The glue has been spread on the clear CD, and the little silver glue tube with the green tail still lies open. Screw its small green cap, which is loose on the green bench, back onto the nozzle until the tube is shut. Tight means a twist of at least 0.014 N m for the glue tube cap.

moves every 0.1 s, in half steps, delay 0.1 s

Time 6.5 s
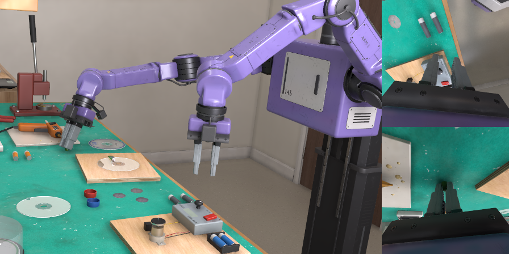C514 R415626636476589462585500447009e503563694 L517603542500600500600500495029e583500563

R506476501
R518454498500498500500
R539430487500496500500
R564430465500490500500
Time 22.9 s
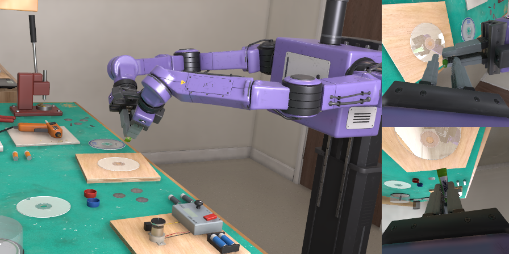C514 R468602603523574437591507541013e503560707 L469597601468573561516441579028e569554551

R499502504 L512478480
R495510511502500500500 L518464467
R486520520512502502500 L528454448
R476528529529504508500 L538450433e541484446
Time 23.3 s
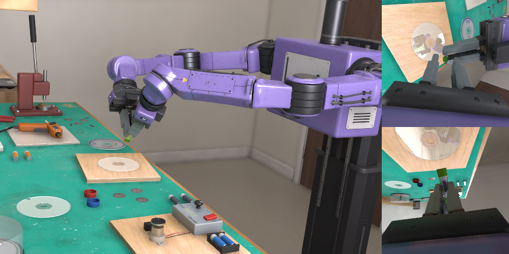C514 R467602604523574437591507541013e503560707 L470595598468573561516441579028e570552549

R464534537548508514500 L546456417e547490441
R455536544563510518500 L549464409
R452536547569512519500 L549474409
R452534549569512521500 L545484415
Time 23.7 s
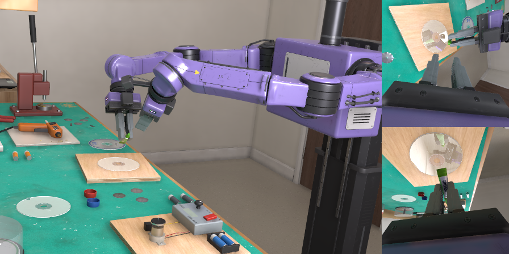C514 R463607609518586453592503539013e502556703 L476587586468573561516441579028e577550540

R455536544561512520500 L539486428
R462542537553510519500 L531488442
R473548528538506515500 L525492456
R484550516523504509500 L516494470
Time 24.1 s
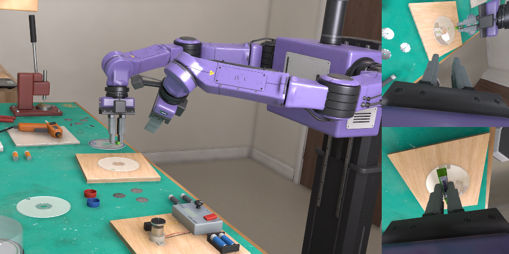C514 R456613616506599485594500534013e501549692 L483585574468572561516441579028e584549533

R493548509 L512498480
R497542504504500501500
R498532502
R500522500
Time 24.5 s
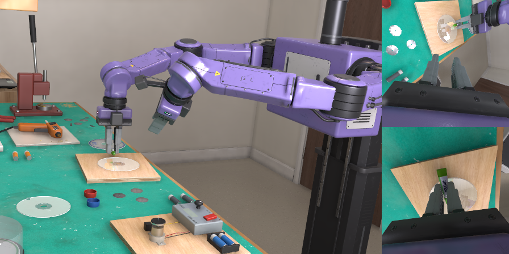C514 R453621619502600495595500532013e502551687 L485584569468572561516441579028e587549531

R502514498
hold
hold
hold
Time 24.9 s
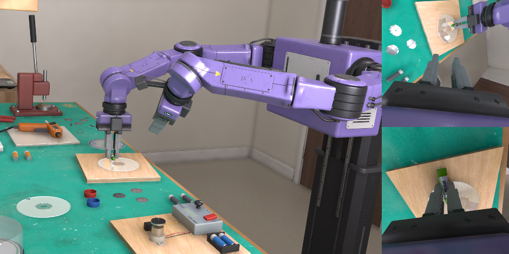C514 R453624618502600496594500533013e502553687 L485584569468572561516441579028e587549531

R500500502500500500519
hold
hold
hold
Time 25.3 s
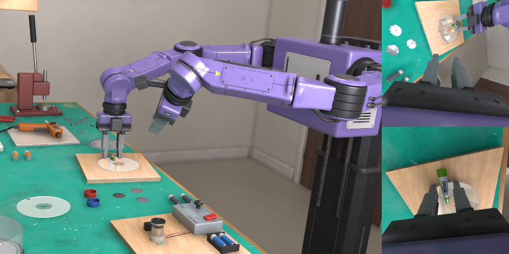C514 R453624619502600496594500533032e502553687 L485584569468573561516441579028e587549531

R500498500
R500490500
R500478500
R500458502
R501438506
R504420518
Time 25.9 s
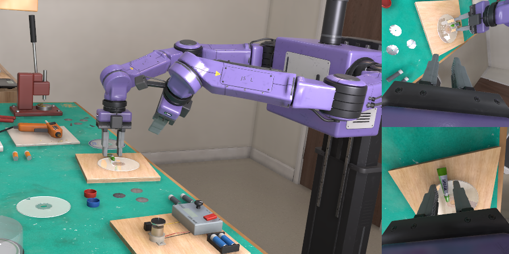C514 R453622619502600496595500533032e502551687 L485584569468573561516441579028e587549531

R510410531
R513414539
R513426541 L500498502
R512446533
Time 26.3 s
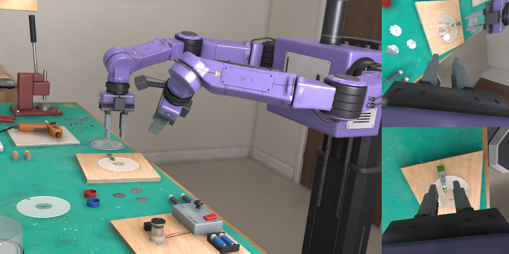C514 R455608622501600496594500533032e501544694 L485584569468572561516441579028e587549531

R509464523
hold
R503492506
hold
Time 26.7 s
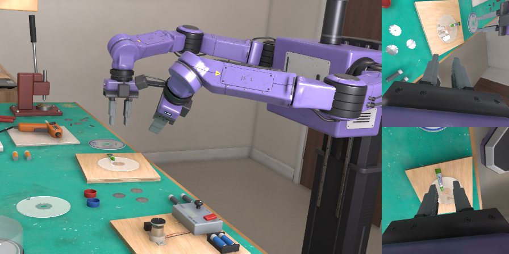C514 R456601627501600496594500533032e501540699 L485584570468573561516441579028e587549531

R500498500
hold
hold
hold
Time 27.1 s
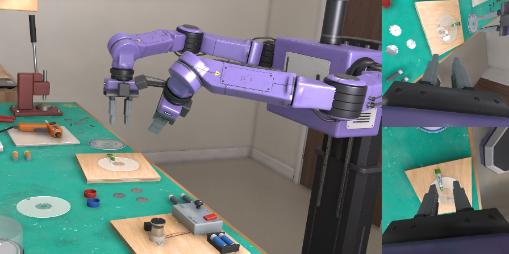C514 R456601627502600496594500533032e501540699 L485584570468573561516441579028e587549531

hold
hold
hold
hold
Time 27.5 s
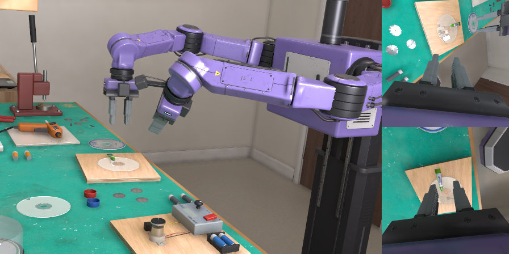C514 R456601627502600496594500533032e501540699 L485584569468573561516441579028e587549531

done
